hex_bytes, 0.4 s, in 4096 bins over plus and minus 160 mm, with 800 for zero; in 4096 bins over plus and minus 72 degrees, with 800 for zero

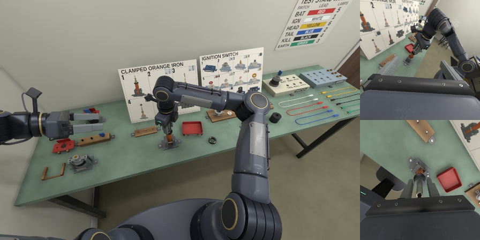R -52 556 416, 1 100 0, 44 0 90, 36. L -274 387 316, 84 38 39, 53 -44 -72, 110. Base. Camera 696, 0 77 64, 100 0 0

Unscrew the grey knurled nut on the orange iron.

7F3802805803800BDEB17800800800800800800000800800800
